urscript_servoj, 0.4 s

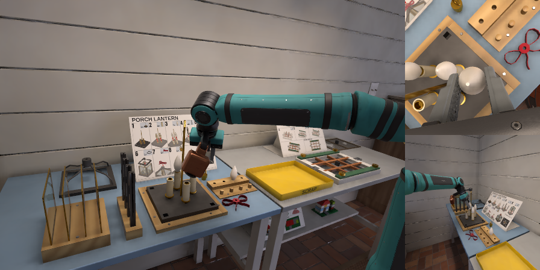R joints -25 -3 100 -27 77 -100, 641 164 211, 29 -35 -89, -76 -65 1, 31. Base. Camera 78 728 555, 69 -65 -31, -67 -74 7
servoj([-0.4418, -0.0465, 1.7426, -0.4750, 1.3441, -1.7479])
rq_move(184)
set_base([0.000, 0.000, 0.0000])

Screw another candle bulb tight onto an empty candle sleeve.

servoj([-0.5196, -0.0032, 1.7594, -0.4535, 1.2134, -1.8694])
rq_move(193)
set_base([0.000, 0.000, 0.0004])
